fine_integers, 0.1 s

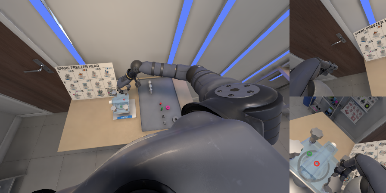R 487 -80 194, 0 0 -100, 24 97 0, 21, tips 9 29 123, 25 66 125, 6 64 124, -10 43 56, -22 41 51. L 416 448 536, 0 0 -100, -100 0 0, 96, tips 15 12 123, 21 -106 124, 4 -106 125, -13 -107 122, -28 -104 102. Base. Head -29 62. Camera 108 -31 792, 40 -22 -89, -48 -88 0
48685,-8015,19444,-3804,-31163,65,2104,906,2866,12347,2475,6570,12520,571,6371,12395,-1011,4334,5585,-2183,4142,5121,41583,44801,53557,22207,-22209,-19,9600,1502,1197,12309,2111,-10565,12424,396,-10619,12530,-1256,-10691,12154,-2816,-10437,10222,0,0,0,-5030,10886

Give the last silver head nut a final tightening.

48438,-7834,19633,-5570,-30926,-62,586,2826,5686,11235,2156,5107,12016,592,5453,12022,-1025,4364,5560,-2117,4056,5191,41423,44863,53577,22213,-22218,-2,9600,1502,1197,12309,2111,-10565,12424,396,-10618,12530,-1256,-10691,12154,-2816,-10437,10222,0,0,0,-5020,10883
